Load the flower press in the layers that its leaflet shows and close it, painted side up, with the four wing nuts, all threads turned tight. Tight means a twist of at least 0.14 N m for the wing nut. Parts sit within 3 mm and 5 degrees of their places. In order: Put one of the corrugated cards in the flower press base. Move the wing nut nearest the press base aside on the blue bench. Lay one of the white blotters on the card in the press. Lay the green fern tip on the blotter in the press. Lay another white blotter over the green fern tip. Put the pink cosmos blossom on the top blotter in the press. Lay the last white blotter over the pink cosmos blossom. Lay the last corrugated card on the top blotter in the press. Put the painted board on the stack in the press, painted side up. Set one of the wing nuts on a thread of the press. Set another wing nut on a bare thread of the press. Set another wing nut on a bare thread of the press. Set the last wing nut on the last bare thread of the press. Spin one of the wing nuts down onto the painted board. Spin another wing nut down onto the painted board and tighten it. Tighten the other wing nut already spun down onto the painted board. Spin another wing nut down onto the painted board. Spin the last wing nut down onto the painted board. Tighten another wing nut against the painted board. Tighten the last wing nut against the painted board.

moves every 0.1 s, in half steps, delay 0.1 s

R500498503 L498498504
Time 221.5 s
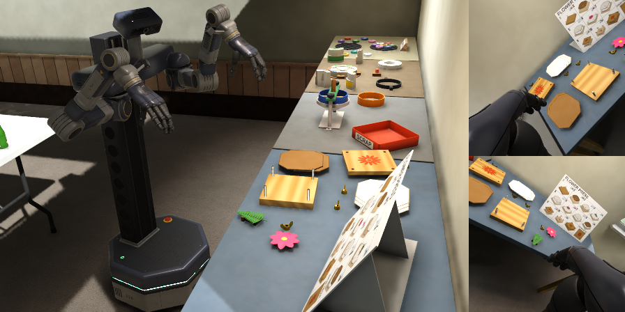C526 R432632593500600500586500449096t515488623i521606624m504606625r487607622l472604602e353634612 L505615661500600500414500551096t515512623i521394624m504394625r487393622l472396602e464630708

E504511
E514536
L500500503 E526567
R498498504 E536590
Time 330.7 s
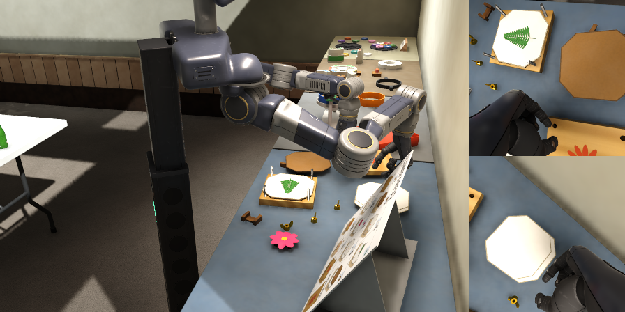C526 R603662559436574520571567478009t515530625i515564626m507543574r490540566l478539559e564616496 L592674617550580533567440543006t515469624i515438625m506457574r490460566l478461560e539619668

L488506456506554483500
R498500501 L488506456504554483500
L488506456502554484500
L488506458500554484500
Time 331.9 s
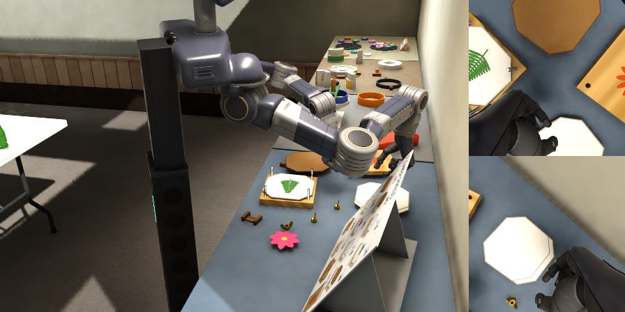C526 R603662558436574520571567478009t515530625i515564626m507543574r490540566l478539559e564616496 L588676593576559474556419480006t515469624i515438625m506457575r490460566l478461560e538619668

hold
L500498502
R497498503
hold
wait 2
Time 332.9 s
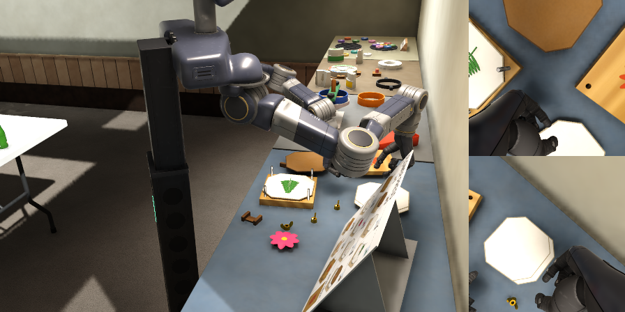C526 R603662559436574520571567478009t515530625i515564626m507543574r490540566l478539559e564616497 L590683593578556472553417481006t515469624i515438625m506457575r490460566l478461560e537621669

L508554502498500493500
L506538501
L511520497
L516506494
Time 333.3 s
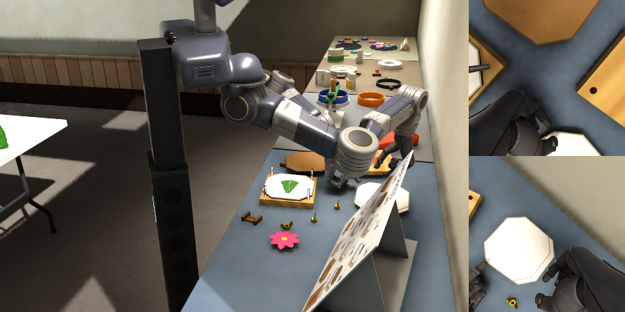C526 R603662559436574520571567478009t515530625i515564626m507543574r490540566l478539559e564616497 L592693593580553472550415482006t515469624i515438625m506457575r490460566l478461560e535628667

L518498492
L516498494
L509498496
hold
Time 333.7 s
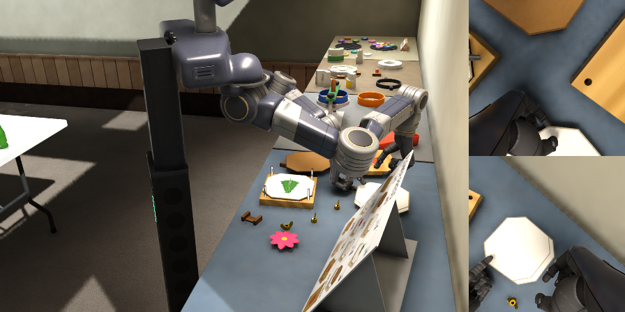C526 R603662559436574520571567478009t515530625i515564626m507543574r490540566l478539559e564616497 L596694591580553472550415482006t515469624i515438625m506457575r490460566l478461560e536627665

hold
hold
L495496503497502495500t500495500i500505500
L495494505494502490500
L492494506494500484500
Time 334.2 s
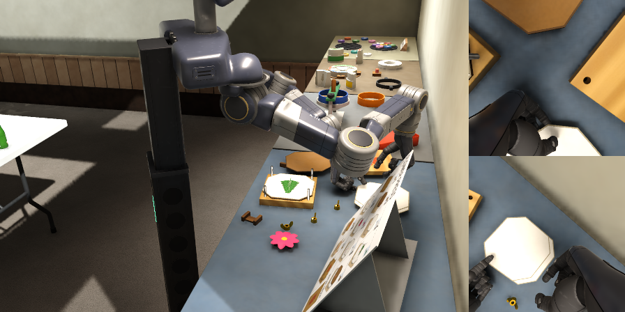C526 R603662559436574520571567478009t515530625i515564626m507543574r490540566l478539559e564616497 L596693591581552471549414482005t515468624i515438626m506457574r490460566l478461560e536628665

L490494506491500477500t501496500i501505500
L490494506490500473500t500496500i500505500
L491494504491500471500t500496500i501505500
L491494502491500477500t500496500i501505499
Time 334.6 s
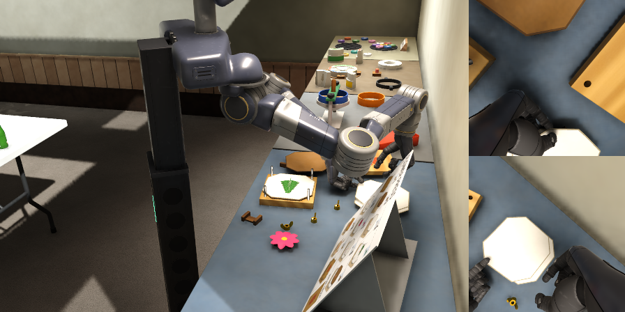C526 R603662559436574520571567478009t515530625i515564626m507543574r490540566l478539559e564616497 L595692592587537468535407488000t515462624i516445626m506457574r490460566l478461560e531631670

L494492501494500484500t500496500
L496484501495500486500t500497499i500504499m500500499l501500499
L496476501495500486500t501493497i501507497m500500497r500500497l501500497
L496470501496500485500i501508497
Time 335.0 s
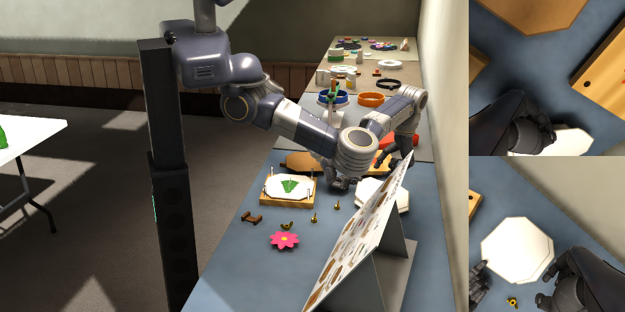C526 R603662559436574520571567478009t515530625i515564626m507543574r490540566l478539559e564616497 L594689592592522467521403493000t515460625i517447626m506457574r490460566l478461560e525636673

L496468501496500485500t501492497i502509497m500500497r500500497
L498480501497500489500t501492498i501508498m500500497r500500497l500500497
L498492501m500500497
Lm500500497r500500497
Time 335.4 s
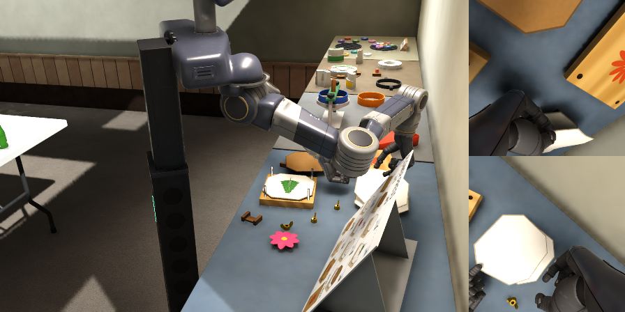C526 R603662559436574520571567478009t515530625i515564626m507543574r490540566l478539559e564616497 L594683593593512466511401496000t515460624i517448626m506456571r490460562l479461557e522637675

Lm500500497r500499497l501499498
R496494499 L496496499
R496482499 L488484497m500500497l500499498
R498466501 L479466495
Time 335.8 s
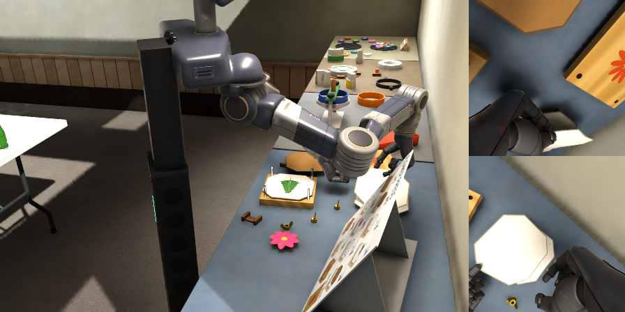C526 R603662559436574520571567478009t515530625i515564626m507543574r490540566l478539559e564616496 L594683592593512466511401496000t515461625i517449626m506456567r490459559l479460554e522637675

R498454501e510470500 L466446494m500499498r499499499l500499499
R498448501 L459434492
R498458500 L461434493
R498472501e506478501 L465442492
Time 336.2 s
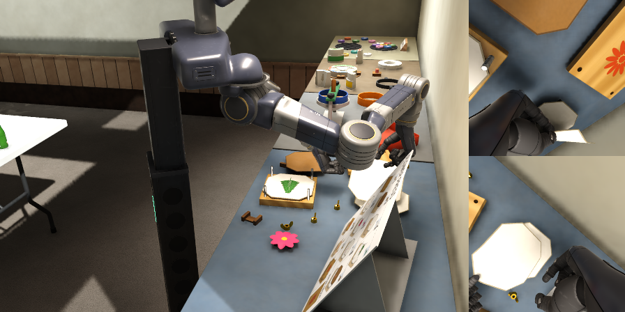C526 R603653559436575520571567478009t515530625i515564626m507543574r490540566l478539559e565611496 L588673591593512466511401496000t515461625i517449626m506456564r490459558l479459552e523635677

R498486501e504484501 L473456493
R498494500e502492500 L483472496
L490486498
hold
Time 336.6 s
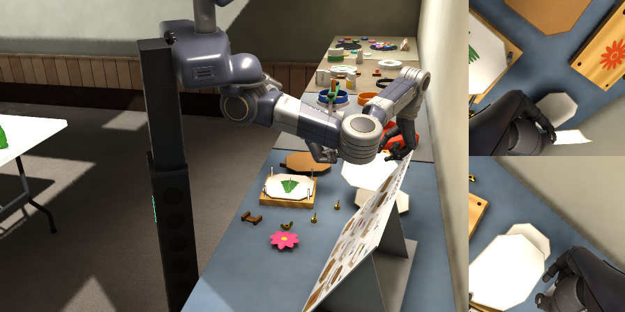C526 R603649559436574520571567478009t515530625i515564626m507543574r490540566l478539559e566608496 L582663590593512466511401496000t515461625i517449626m506455564r490458558l479459552e525633677

hold
hold
B498502499
B493508495
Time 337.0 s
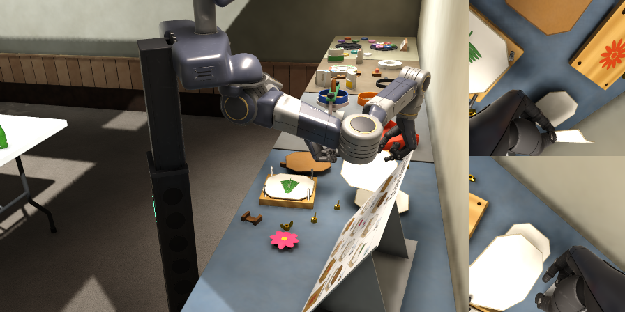C526 R603649559436574520571567478009t515530625i515564626m507543574r490540566l478539559e566608496 L582662589593512466511401496000t515461625i517449626m506455564r490458558l479459552e525633677

B485516489
B477524484
B470532480
B465538476
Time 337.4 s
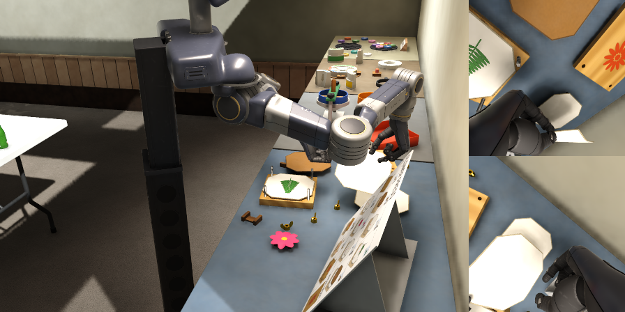C526 R596650559436574522570567476009t515530625i515564626m507543574r490540566l478539559e556608498 L576663590592512463511401495000t515461625i517449626m506455564r490458558l479459552e520633680

B461543473
B458546470
Lt502491497i501506498r500499499 B457548469
B457548469
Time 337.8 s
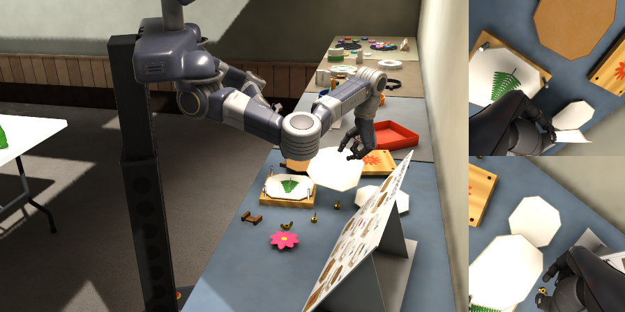C526 R573649563439574527568567470009t515530625i515564626m507543574r490540566l478539559e529608505 L555662596589512456511401495000t515461625i517449626m506455564r490458558l479459552e508633689

B458547470
B460545471
B463540474
B468534478
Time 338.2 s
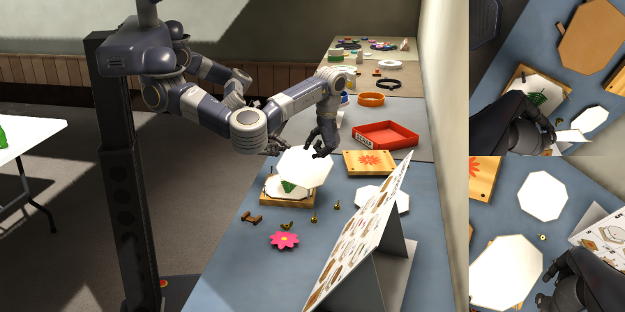C526 R549649570442574532565567464009t515530625i515564626m507543574r490540566l478539559e500608516 L534662604585512448510401494000t515461625i517449625m506455564r490458557l479459552e496633701

B474528482
B481520487
B489512492
hold
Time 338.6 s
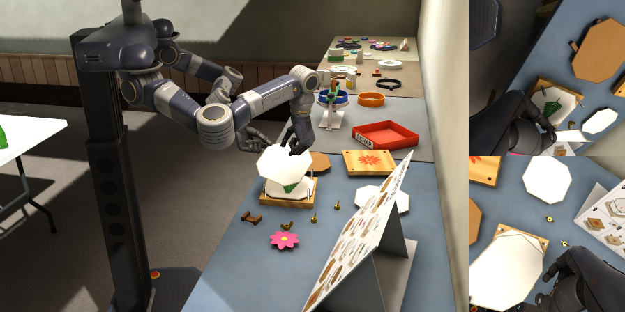C526 R534649576444575535563567460009t515530625i515564626m507543574r490540566l478539559e482608524 L521662611581512443510401494000t515461625i517449625m506455564r490458557l479459552e488633709

hold
hold
hold
hold
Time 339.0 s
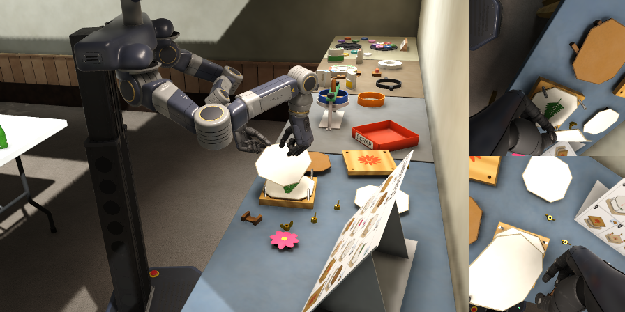C526 R534650575443574536563567460009t515530625i515564626m507543574r490540566l478539559e481608525 L521663611581512443510401493000t515461625i517449625m506455564r490458557l479459552e488633710

hold
hold
hold
hold
